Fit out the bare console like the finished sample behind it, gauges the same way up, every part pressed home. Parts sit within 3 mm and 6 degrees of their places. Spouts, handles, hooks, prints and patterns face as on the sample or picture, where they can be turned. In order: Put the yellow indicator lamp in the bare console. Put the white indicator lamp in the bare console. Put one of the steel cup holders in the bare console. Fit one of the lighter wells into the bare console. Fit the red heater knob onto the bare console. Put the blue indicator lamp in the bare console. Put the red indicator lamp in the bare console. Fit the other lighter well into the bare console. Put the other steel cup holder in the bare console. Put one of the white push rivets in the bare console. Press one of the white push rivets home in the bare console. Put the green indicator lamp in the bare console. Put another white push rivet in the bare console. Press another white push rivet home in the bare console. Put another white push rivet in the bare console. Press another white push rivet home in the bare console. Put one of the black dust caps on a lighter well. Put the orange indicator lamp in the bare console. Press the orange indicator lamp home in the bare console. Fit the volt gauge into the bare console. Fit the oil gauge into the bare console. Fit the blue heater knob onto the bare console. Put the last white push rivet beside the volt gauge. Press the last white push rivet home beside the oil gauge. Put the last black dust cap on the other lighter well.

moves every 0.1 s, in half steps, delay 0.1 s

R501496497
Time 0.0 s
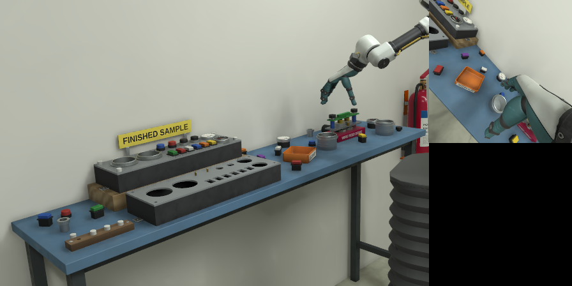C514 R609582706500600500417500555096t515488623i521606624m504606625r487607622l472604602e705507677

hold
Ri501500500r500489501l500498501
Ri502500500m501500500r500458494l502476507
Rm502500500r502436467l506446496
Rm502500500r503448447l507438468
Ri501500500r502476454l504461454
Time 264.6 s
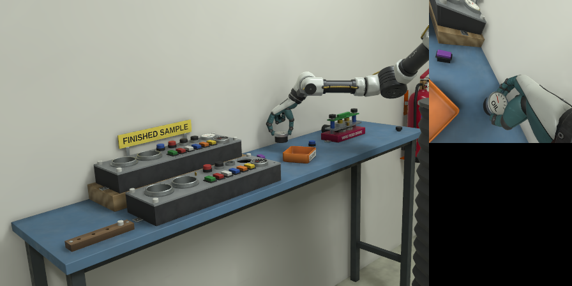C514 R558613732500600500403500523049t515515624i524580625m506579625r490541557l478541552e660569708

R464476400
R464478400500502500500
R463478402500504500500
R462478401
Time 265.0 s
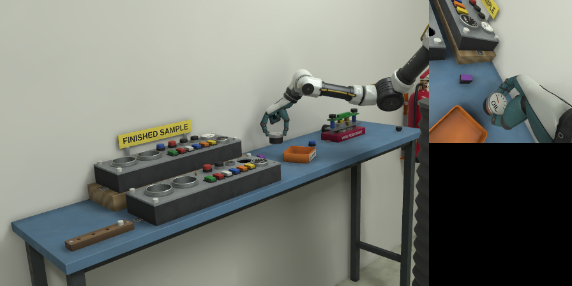C514 R549609710500600500403500526049t515515624i524580625m506579625r490542556l478542551e651578693

R461478403500502500500
R459478403500504500500
R456478407
R454478406500502500500
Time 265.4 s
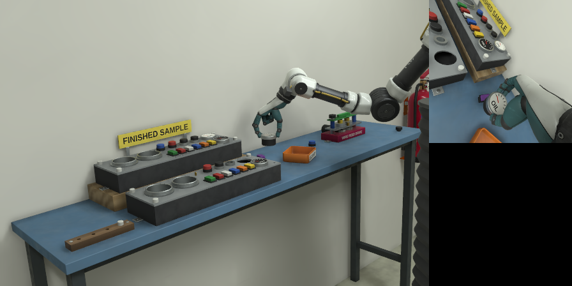C514 R540605689500600500404500528049t515515624i524580625m506579625r490542556l478542551e639581672

R453478409500504500500
R450480408501504502500
R449482409501504502500
R446488413500504500500
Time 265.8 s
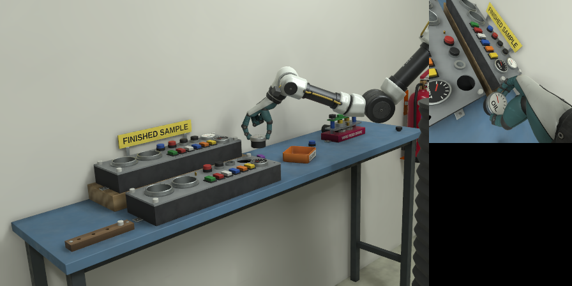C514 R528602669500600500405500531049t515515624i524580625m506579625r490542556l478542551e628577653

R445494419500504500500
R453508435
R467522452501502502500
R484524475
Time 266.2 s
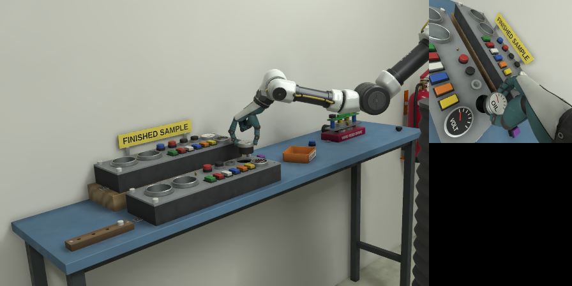C514 R518604655501600500406500533049t515515624i524580625m506579625r490542556l478542551e620568642

R496518491
R502508499
hold
hold
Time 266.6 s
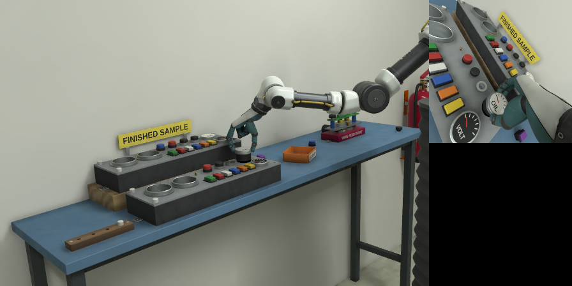C514 R517607654500600500406500533049t515515624i524580625m506579625r490542556l478542551e620568642

R503498498
R505504497
R506508498
R504512500
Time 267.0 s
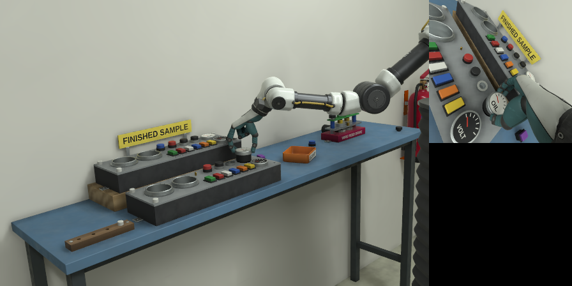C514 R517609653500600500406500533049t515515624i524580625m506579625r490542556l478542551e620568642

R502516499
R502522496
R501518497
R502510499
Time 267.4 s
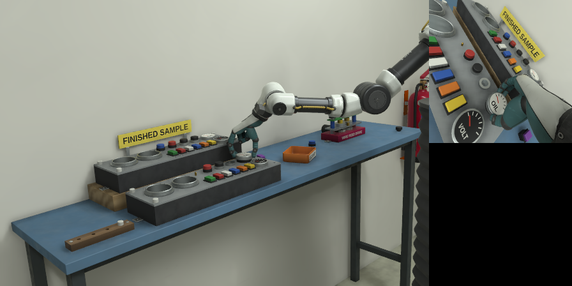C514 R517613653500600500406500533049t515515624i524579625m506579625r490542556l478542551e620569642

R503502498
hold
R503496498
hold
Rt500517497i499492499m500492498r500501500
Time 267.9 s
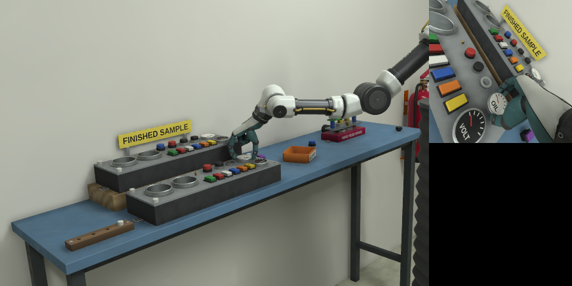C514 R517614653500600500406500533051t515514624i524580625m506580626r490542556l478542551e621569642

Rt500506500i500497500m500497500
Rt500499500i500501500m500501500r500499500
Rt500497500i500503500m500503500r500499500
Rt500495500i500505500m500505500
Rt500495500i500506500m500505500r500500503l500498504
Ri500503500r500499504l500499503
Rt500499500m500501500r500499508l501498506
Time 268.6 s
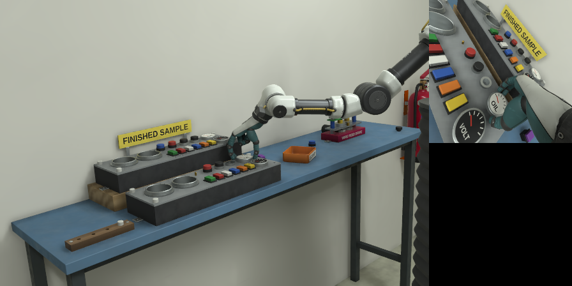C514 R517614653500600500406500533062t515509624i524586625m506585625r490541559l478540554e621569642

Ri500499500
R502488499l500500503
R502478499r500500502l500500502
R498472501l500500502
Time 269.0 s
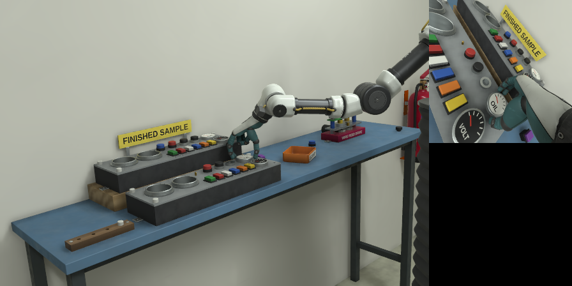C514 R517612654500600500406500533061t515509624i524585625m506585625r490540565l478540558e621569642

R496476500r500500501
R492484503
R492492503
R495496503
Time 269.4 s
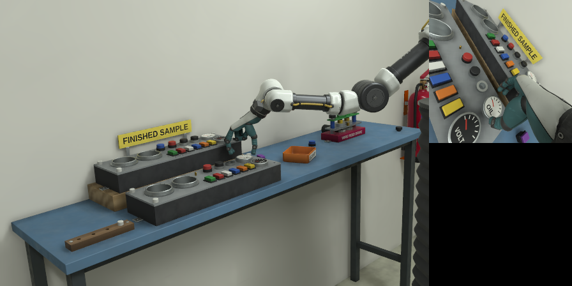C514 R515609654500600500406500533061t515509624i524585625m506585625r490540566l479539559e618566642

hold
R503496498
Rt500506500i500494500m501494500
Rt500512500i500488500m501488500
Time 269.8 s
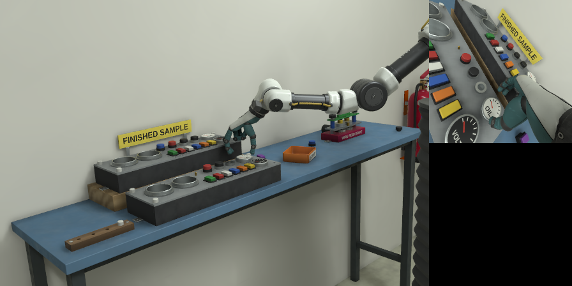C514 R515610655500600500406500533059t515509624i524584625m506584625r490540566l479539559e618566642

Rt500512500i500488500m500488500
Rt500511500i500488500m500488500
Rt500510500i500488500m500488500
Rt500510500i500488500m500488500
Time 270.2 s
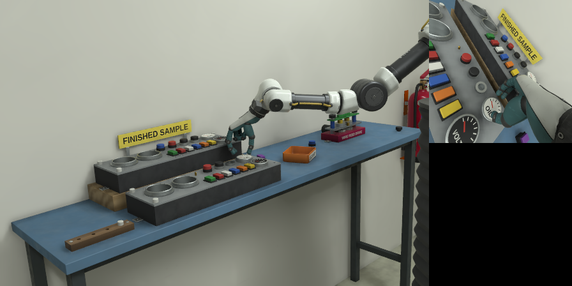C514 R515610655500600500406500533030t515523625i524568625m506568626r490540566l479539559e618566642

Rt500510500i500495500m500494500
Rt500504500i500496500m500496500
Rt500504500
Rt500504498i499496499m500496498
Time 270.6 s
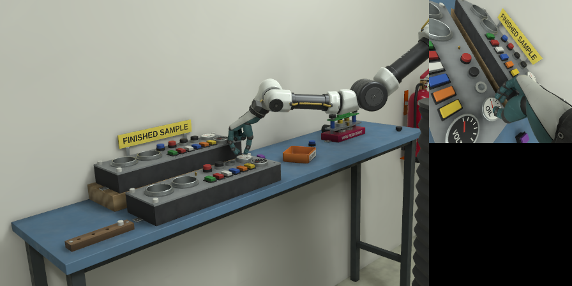C514 R515610655500600500406500533015t515531625i524561626m507561626r490540566l479539559e618566642

R502498499t500501500i500499500m500499500
R502504499t500501500
R503510498t500499501
R505516497
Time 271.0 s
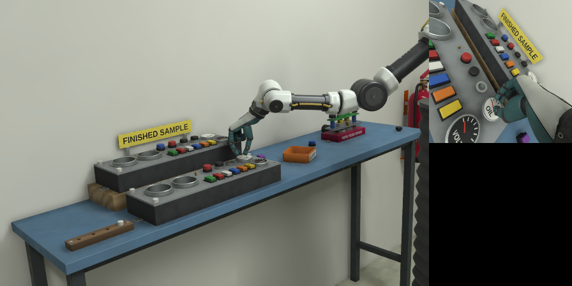C514 R515611655500600500406500533012t515533624i524560625m507560626r490540566l479539559e618566642

R506520498
R509526499
R509534499499502498500
hold
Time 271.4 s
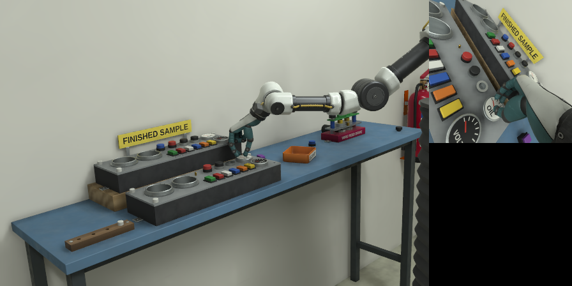C514 R515612655498600500406498534011t515534624i524560626m507560626r490540566l479539559e618566642

Rm500500499
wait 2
R503518498t500498501
R502500499m500500501
R504476502501502497500
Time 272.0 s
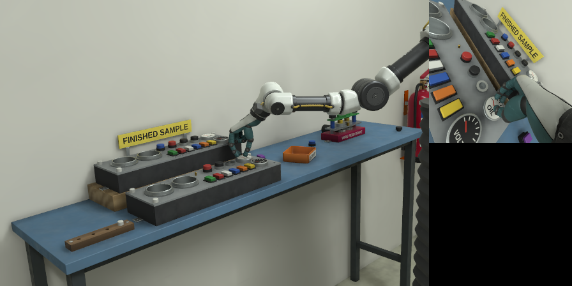C514 R515612655499600499406500534011t515534624i524561626m507560625r490540566l479539559e618566643

R512454511502506499500t500491500i499506499m500506500
R533454533501518502500t500488500i500511500m500511500
R557472556501528502500
R567488571500534500500
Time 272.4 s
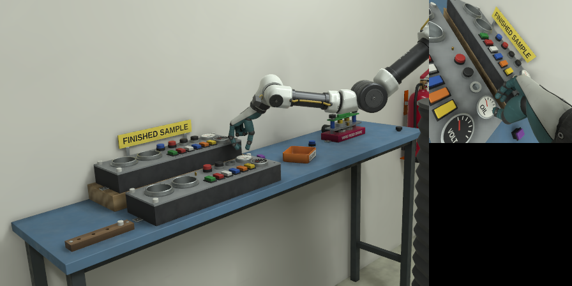C514 R520605660500600500410500543028t515525625i524568625m507568625r490540566l479539559e622571645

R566498576500538500500t500498500
R564506577500538500500
R565508575501538497500
R566508576501538497500
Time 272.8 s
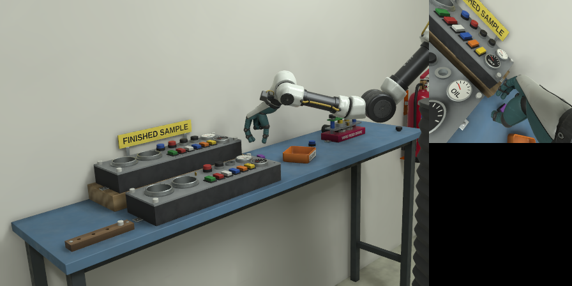C514 R534606677500600500425500566035t515521625i524571625m507571626r490540566l479539559e631579654

R568508575500538500500
R567508574500538500500
R568508575502538499500
R566508576502538499500
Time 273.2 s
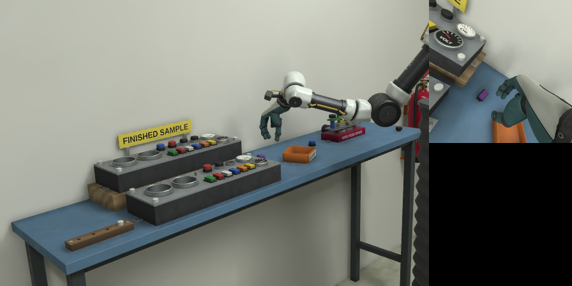C514 R548608695500600499448500585035t515521625i524571625m507571626r490540566l479539559e639584665

R565508575500538500500
R566508576500538500500
R567508574501536497500
R567508574501536497500
